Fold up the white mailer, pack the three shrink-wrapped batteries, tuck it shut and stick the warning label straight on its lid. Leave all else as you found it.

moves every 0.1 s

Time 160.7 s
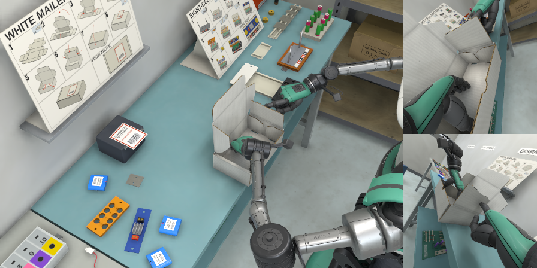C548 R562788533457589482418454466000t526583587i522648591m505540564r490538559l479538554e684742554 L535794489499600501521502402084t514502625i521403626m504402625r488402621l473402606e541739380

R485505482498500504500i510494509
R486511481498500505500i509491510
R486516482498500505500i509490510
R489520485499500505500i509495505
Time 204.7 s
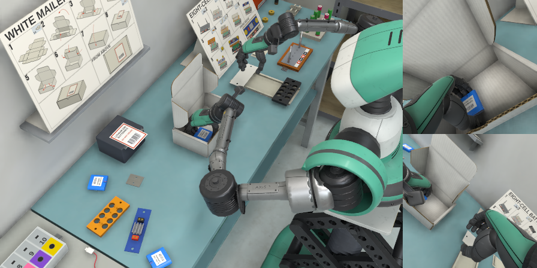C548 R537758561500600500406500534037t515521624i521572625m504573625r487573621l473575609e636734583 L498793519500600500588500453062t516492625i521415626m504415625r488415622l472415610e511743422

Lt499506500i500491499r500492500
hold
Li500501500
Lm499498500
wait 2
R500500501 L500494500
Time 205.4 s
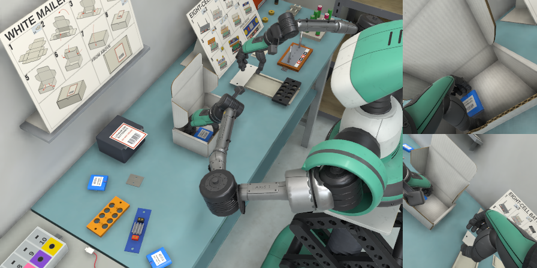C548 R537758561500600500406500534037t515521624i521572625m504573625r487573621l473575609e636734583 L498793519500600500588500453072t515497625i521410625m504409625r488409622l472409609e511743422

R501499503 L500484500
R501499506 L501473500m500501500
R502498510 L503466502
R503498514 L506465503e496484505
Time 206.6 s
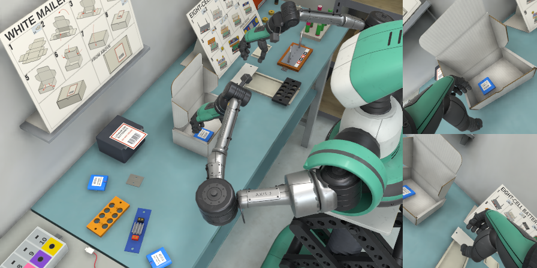C548 R539757574500600500406500534037t515521624i521572625m504573625r487573621l473575609e643731583 L504769499509599495588489454072t515497625i521410625m503410625r488409622l472409609e509733406

L470492456500503501500
L465490462502506503500
L461489467503509505500
L459490468504511506500
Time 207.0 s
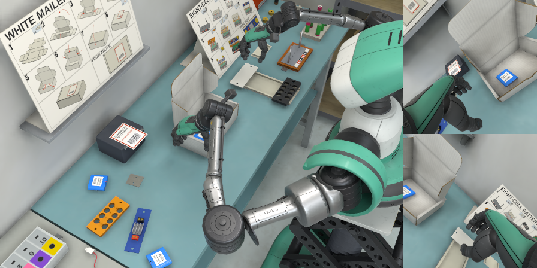C548 R539756574500600500406500534037t515521624i521572625m504573625r487573621l473575609e643731583 L489765483505600497584494446072t515497625i521410625m503410625r488409622l472409609e513731387

L460491465504512505500e518490463
L466494459503511503500e521489462
L476497453501510502500e525488461
L484500449500510501500e528490463
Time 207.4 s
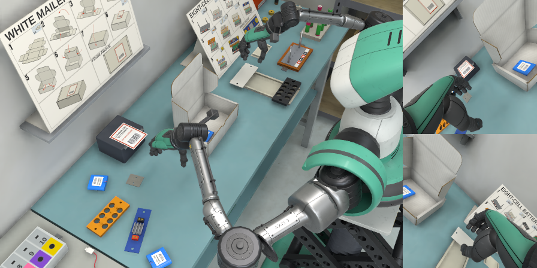C548 R539757574500600500406500534037t515521624i521572625m504573625r487573621l473575609e643731583 L476763469500600500575500434072t515497625i521410625m503410625r488409622l472409609e522727370

L490500447500509500500
L495501446500509500500
L498501445500509500500
L499502445500508500500
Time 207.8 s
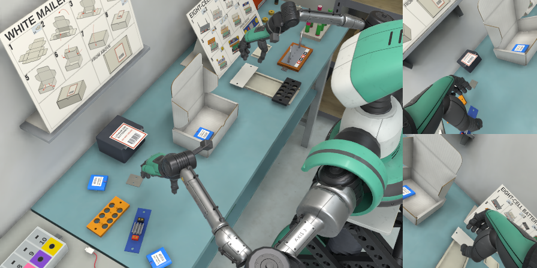C548 R539756574500600500406500534037t515521624i521572625m504573625r487573621l473575609e643731583 L472764444500600500564500423072t515497625i521410625m503410625r488409622l472409609e536722356

L500502446500508500500
L502503446500507499500
L502504447500506499500
L502506451500505500500e525493489
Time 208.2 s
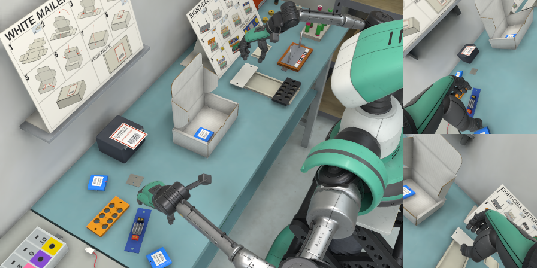C548 R539756574500600500406500534037t515521624i521572625m504573625r487573621l473575609e643731583 L472765421500600500556500417072t515497625i521410625m503410625r488409622l472409609e549715348

L501509458
L499518465
L499532472
L499532481
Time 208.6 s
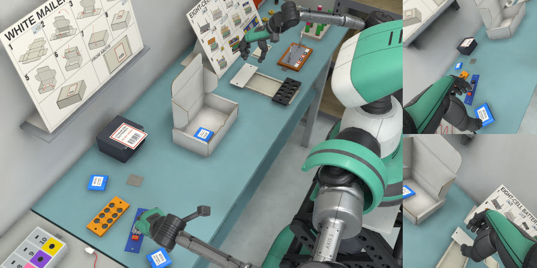C548 R539756574500600500406500534037t515521624i521572625m504573625r487573621l473575609e643731583 L471773406500600501554501416072t515497625i521410625m503410625r488409622l472409609e556714345

L499517491
hold
hold
hold
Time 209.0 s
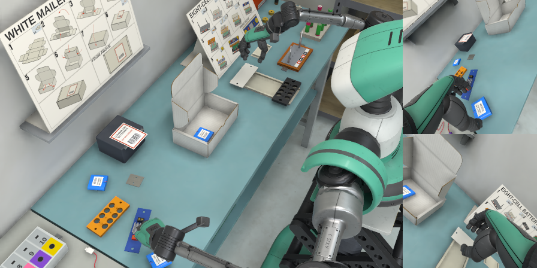C548 R539756574500600500406500534037t515521624i521572625m504573625r487573621l473575609e643731583 L471777403500600500554500416072t515497625i521410625m503410625r488409622l472409609e556714345

hold
L499514499500501500500t500501500i500498500m501498500r500498500l500497499
L498528497500502500500
L499532497
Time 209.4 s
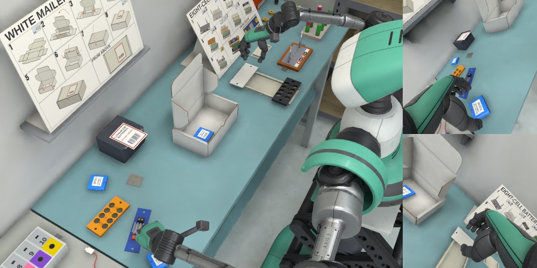C548 R539756574500600500406500534037t515521624i521572625m504573625r487573621l473575609e643731583 L471781403500600500553500415073t515497625i521409625m504409625r488408622l472408608e554715346

L500528499499501500500t500501500
L500523499
L500518500
L500510500
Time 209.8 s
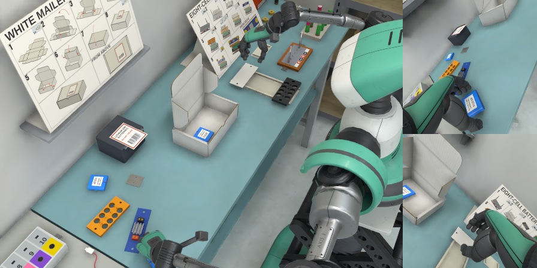C548 R539756574500600500406500534037t515521624i521572625m504573625r487573621l473575609e643731583 L470793402500600500552500414075t515498625i521408625m504408625r488408622l472406608e552716347

L500503500
hold
hold
Lt500495500i500506500m500506500r500505500l500505502
Lt500490500i500512500m500511500r500510500l500511502
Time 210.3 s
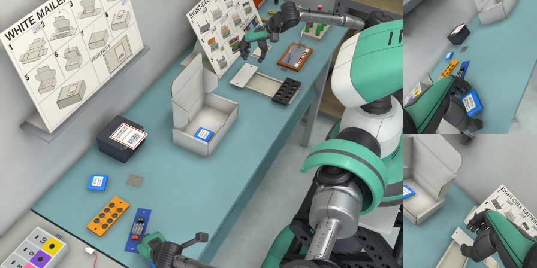C548 R539756574500600500406500534037t515521624i521572625m504573625r487573621l473575609e643731583 L470794402500600500552500415075t515498625i521408625m504408625r488408622l472406608e551717347

Lt500489500i500512500m500512500r500511500l500512501
Lt500490500i500512500m500512500r500511500l500511500
Lt500490500i500511500m500512500r500512500l500510499
Lt500498500i500501500m500499500r500505500l500503500
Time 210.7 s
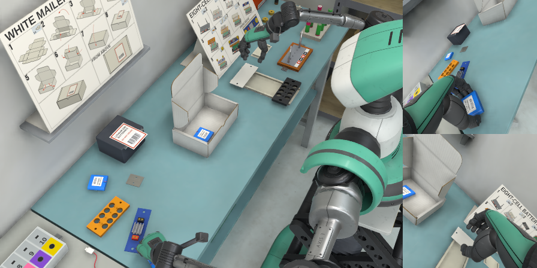C548 R539756574500600500406500534037t515521624i521572625m504573625r487573621l473575609e643731583 L470794403500600500552500415053t515489625i521421625m504421626r488421622l472421609e551717347

Lt500490499i500502499m500499499r500501499
Lt501481498i500504499m500499499r500501499
Li499506499m500503499
Lt500482497i499510499m500507499r500502500l500502500
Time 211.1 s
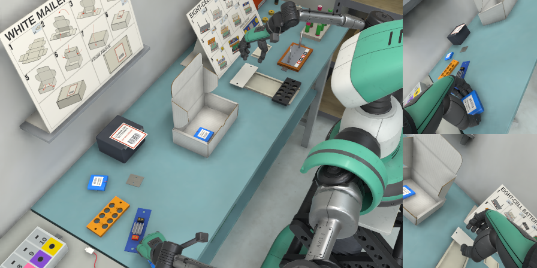C548 R539756574500600500406500534037t515521624i521572625m504573625r487573621l473575609e643731583 L470794402500600500552500415052t516487625i521421625m504420625r487421622l472423609e551717347

Lt500482497i500511499m500508499l500503500
hold
hold
Lm500506499
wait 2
L500492500
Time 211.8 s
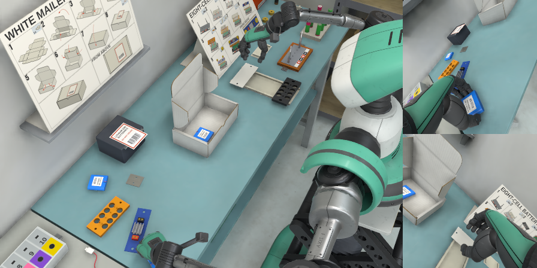C548 R539756574500600500406500534037t515521624i521572625m504573625r487573621l473575609e643731583 L470794403500600500552500415051t516487624i521421625m504421625r487422622l472426609e551717347

L500483500t499482498
L500474500
L501468501
L500459506501499500500
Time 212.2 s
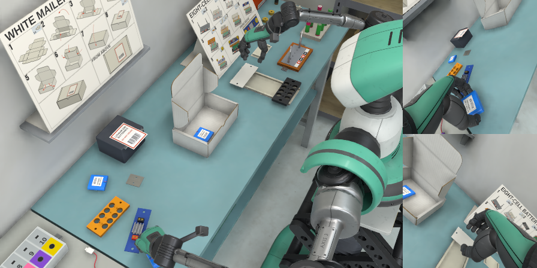C548 R539756574500600500406500534037t515521624i521572625m504573625r487573621l473575609e643731583 L471785403500600500552500415051t515488625i521422625m504421625r487421622l472426609e554715346

L500453511501497500500
L501458519500496500500
L501468527500495500500
L500480538500494500500
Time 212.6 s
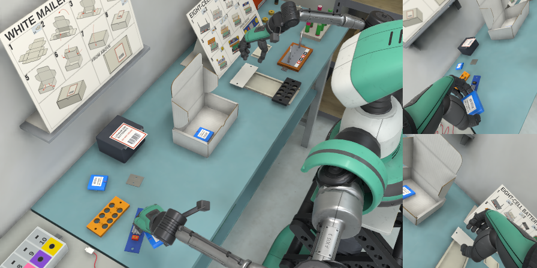C548 R539756574500600500406500534037t515521624i521572625m504573625r487573621l473575609e643731583 L471768410500600500557500418051t515488625i521422625m504421625r487421622l472426609e554713346

L499489546500494499500
L499494552500494499500
L499496555500494500500
L499497557500494501500
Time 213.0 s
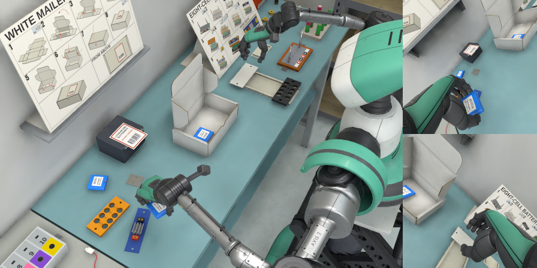C548 R539756574500600500406500534037t515521624i521572625m504573625r487573621l473575609e643731583 L471764431500600499564499423051t515488625i521422625m504421625r487421622l472426609e543718351

L501497557500494500500
L503497557501494500500
L505497556501494500500e466514531
L508498555500493501500
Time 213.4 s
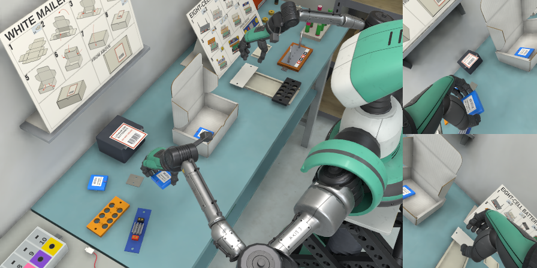C548 R539756574500600500406500534037t515521624i521572625m504573625r487573621l473575609e643731583 L472763455501600500571500429051t515488625i521422625m504421625r487421622l472426609e529725363

L513499554499492501500
L522501551499491499500
L529503547499490498500
L537506540497489496500
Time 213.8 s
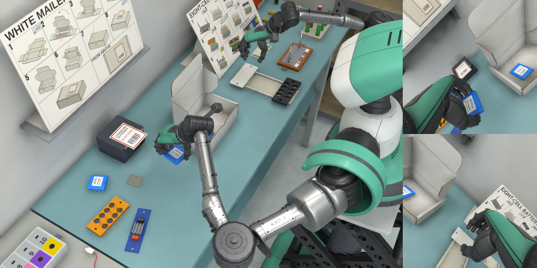C548 R539756574500600500406500534037t515521624i521572625m504573625r487573621l473575609e643731583 L481764476502600499579498439051t515488625i521422625m504421625r487421622l472426609e517730379

L542509534496488495500e483506539
L543511533496490495500e485505541
L540510536497492495500e487506545
L534508542499495497500e489507549
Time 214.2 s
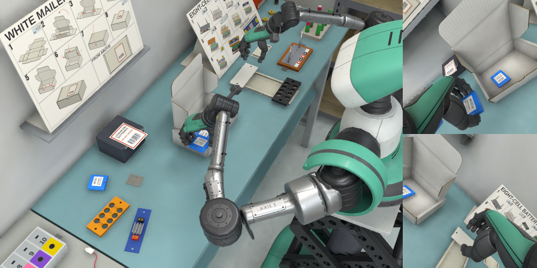C548 R539756574500600500406500534037t515521624i521572625m504573625r487573621l473575609e643731583 L499768491509599495587489452051t515488625i521422625m504421625r487421622l472426609e511733397

L528506547500498500500e493506551
L523506549501500503500e496505551
L520504548502501504500e500503548
L513507546503501505500e503503543
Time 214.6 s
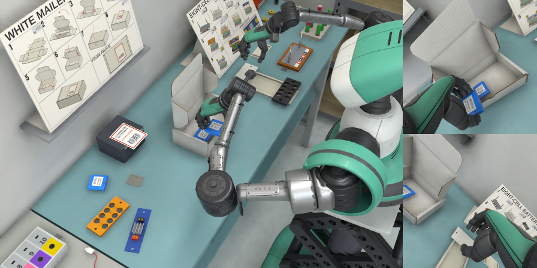C548 R539757574500600500406500534037t515521624i521572625m504573625r487573621l473575609e643731583 L509771511507600496588492453051t515488625i521422625m504421625r487421622l472426609e509735418

L503508544503500505500
L493511543503500504500
L486511540503500504500
L488508525
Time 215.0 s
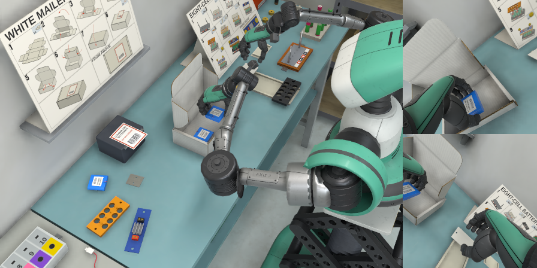C548 R539756574500600500406500534037t515521624i521572625m504573625r487573621l473575609e643731583 L508775529501600499588499453051t515488625i521422625m504421625r487421622l472426609e512736434

hold
hold
hold
hold
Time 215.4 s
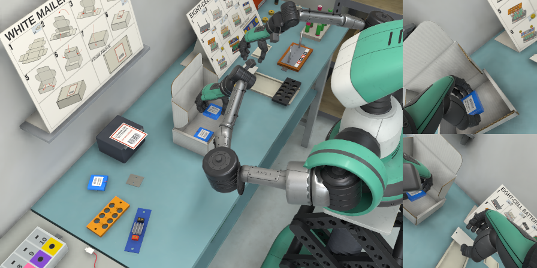C548 R539756574500600500406500534037t515521624i521572625m504573625r487573621l473575609e643731583 L506776532500600500588500453051t515488625i521422625m504421625r487421622l472426609e513737436

hold
L499513503
L498526505
L498530505500501501500
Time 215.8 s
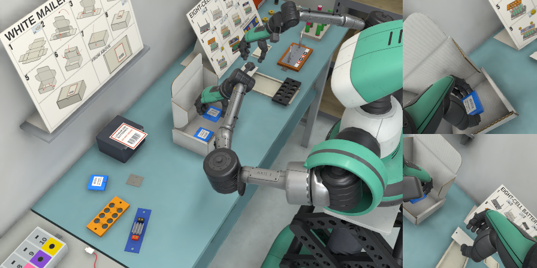C548 R539756574500600500406500534037t515521624i521572625m504573625r487573621l473575609e643731583 L506781533500600500588500453051t515488625i521422625m504421625r487421622l472426609e513739436

L499526503e502508501
L500522501e501506500
L500517498e501506498
L497510493
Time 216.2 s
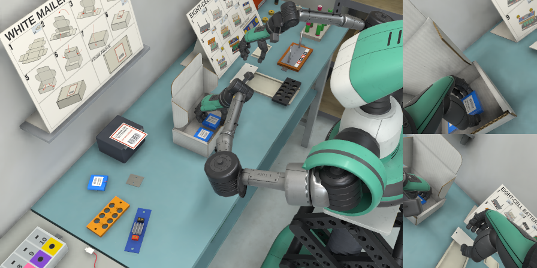C548 R539757574500600500406500534037t515521624i521572625m504573625r487573621l473575609e643731583 L506791534499600500588500452051t515488625i521422625m504421625r487421622l472426609e514743436

L494505488
L493502485
L493501485500500499500
L495502490
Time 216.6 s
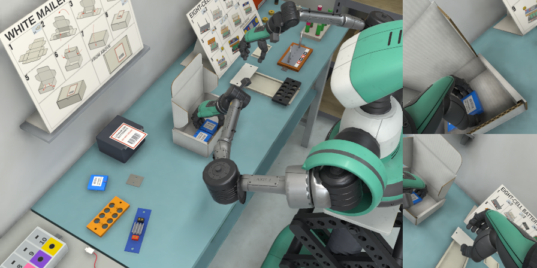C548 R539756574500600500406500534037t515521624i521572625m504573625r487573621l473575609e643731583 L503793528500600500588500452051t515488625i521422625m504421625r487421622l472426609e513743431

L498502496
L500501500
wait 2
Lt500486498i499508499m500504499r501502500
Lt500495500i500503500m500501500r500501500
Lt500501500i500499500m500499500r500499500l500499500
Lt500501500m500499500r500498500l500498500
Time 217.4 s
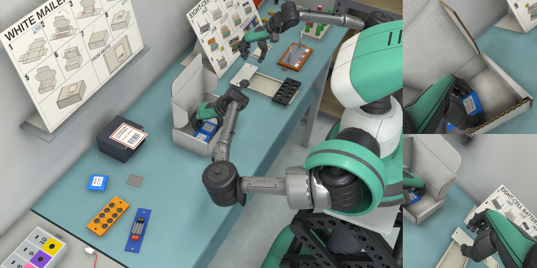C548 R539756574500600500406500534037t515521624i521572625m504573625r487573621l473575609e643731583 L502793527500600500588500452054t515489625i521421625m504420626r487421622l472425609e513744430

Lt500501500i500498500m500498500r500497500l500497500
Lt500502500i500497500m500497500r500497500l500497500
Lt500505500i500493500m500494500r500493500l500493500
Lt500509500i500490500m500491500r500490500l501487500
Lt500506500m500490500
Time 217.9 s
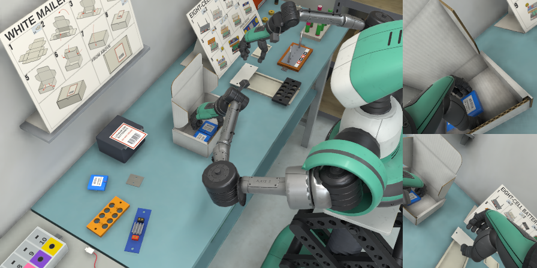C548 R539756574500600500406500534037t515521624i521572625m504573625r487573621l473575609e643731583 L502793527500600500588500452065t515494625i521414626m504415625r487413622l472416610e513744430

Li500496500m500491500
Ll500497499
hold
L500498500
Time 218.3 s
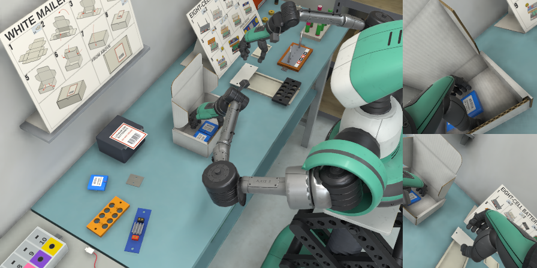C548 R539756574500600500406500534037t515521624i521572625m504573625r487573621l473575609e643731583 L502793527500600500588500452074t515497625i521410626m504407625r487409622l473409609e513744430

L500488500
L501477500t500499500m500502500
L501468499m500503500
L502465498m500503500e496483501
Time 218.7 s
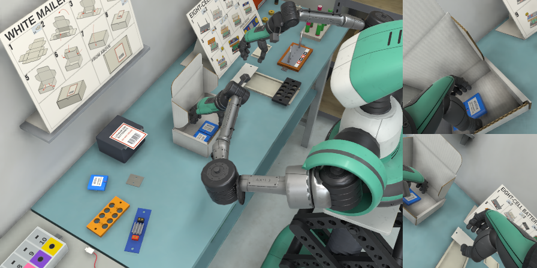C548 R539756574500600500406500534037t515521624i521572625m504573625r487573621l473575609e643731583 L502785527500600500588500452073t515497625i521410626m504408625r487409622l473408608e512741430

L504467496e496483499
L508472490499500499500
L515479476498500497500
L519484462497500495500
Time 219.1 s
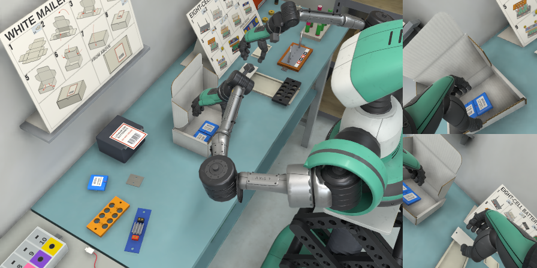C548 R539757574500600500406500534037t515521624i521572625m504573625r487573621l473575609e643731583 L505774524501600499588499452073t515497625i521410626m504409625r487409622l473408608e510736427

L509490454497500494500
L494492452497500494500
L483494451497500495500e500494452
L477495451498500496500e503492450
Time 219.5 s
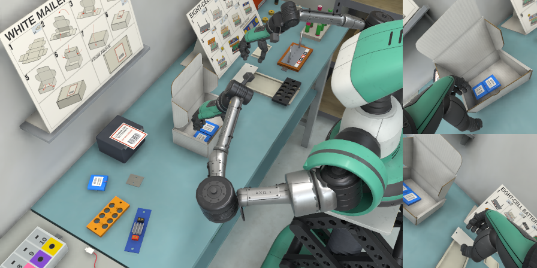C548 R539756574500600500406500534037t515521624i521572625m504573625r487573621l473575609e643731583 L505769502509600495587490452072t515497625i521410626m504409625r487409622l473408608e509735409

L473494453500502499500
L470491455501506502500
L466489459502509504500
L462489463503511505500
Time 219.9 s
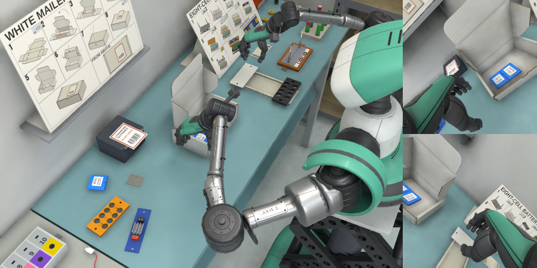C548 R539756574500600500406500534037t515521624i521572625m504573625r487573621l473575609e643731583 L492766483506600496584492446072t515497625i521410626m504409625r487409622l473408608e513732387

L458490468504511505500
L455493472504509505500
L453496477502502503500
L452499483500494501500e499496501
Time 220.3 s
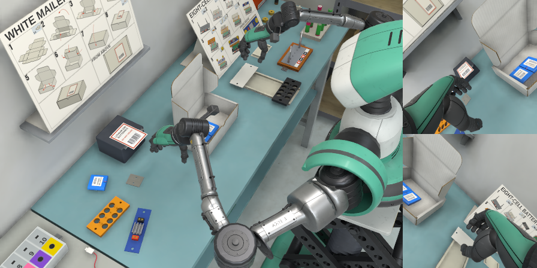C548 R539756574500600500406500534037t515521624i521572625m504573625r487573621l473575609e643731583 L473763472500600500577500437072t515497625i521410626m504409625r487409622l473408608e519730376

L452501490500487500500
L451501494500483501500
L453502497499481501500
L456502499499481501500
